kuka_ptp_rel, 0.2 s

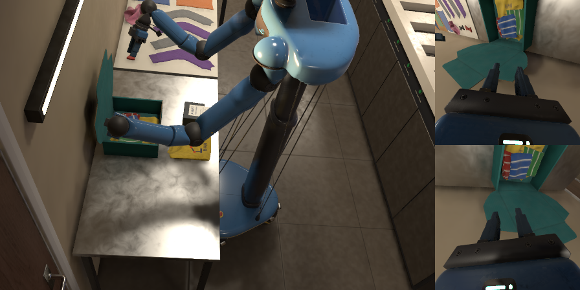R joints 12 30 98 31 -110 -19, 627 -220 355, 32 42 -85, -43 86 27, 35. L joints 19 37 83 46 -114 -8, 632 250 369, 18 -63 -75, 26 77 -58, 35. Torso joints 813. Base. Camera 388 1305 1653, -11 -61 -79, -99 0 13

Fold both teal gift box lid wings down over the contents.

R: PTP_REL {A1 0.91, A2 2.95, A3 -3.94, A4 0.79, A5 -1.09, A6 -6.30}
L: PTP_REL {A1 -0.64, A2 1.69, A3 -1.56, A4 -2.11, A5 -0.14, A6 -6.87}
